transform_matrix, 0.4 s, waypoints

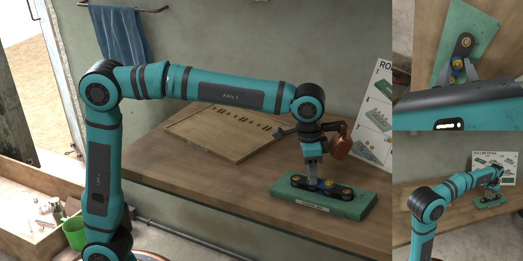R 479 -527 926, 0 0 -100, 66 75 0, 32. Camera -495 -1451 1809, 49 74 -46, 78 -61 -14
matrix: -0.754 0.657 -0.004 0.479 0.657 0.754 0.000 -0.527 0.003 -0.003 -1.000 0.926; gripper: 0.032

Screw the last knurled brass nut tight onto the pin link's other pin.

matrix: -0.966 -0.257 -0.003 0.479 -0.257 0.966 0.005 -0.527 0.002 0.006 -1.000 0.927
